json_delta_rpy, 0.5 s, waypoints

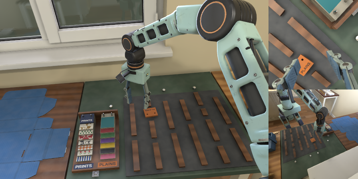R 627 37 90, 0 0 -100, 79 61 0, 68. Camera -15 298 703, 73 -28 -62, -40 -91 -5

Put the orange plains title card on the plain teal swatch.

{"arm": {"position": {"x": -4.9, "y": -54.9, "z": -25.3}, "rotation": {"roll": -0.3, "pitch": -0.2, "yaw": 36.1}}}
